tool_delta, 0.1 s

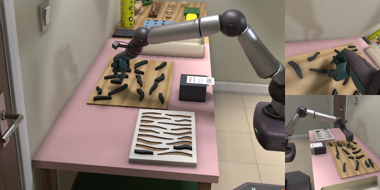R -86 704 1677, -11 99 -7, -54 0 84, 14, tips 15 27 125, 15 67 126, 6 44 74, -10 40 66, -21 39 59. Base. Camera 774, 1 42 91, 100 -2 0

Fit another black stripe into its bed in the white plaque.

R470572502497502516501t500500500i500500500m500500499l500500500
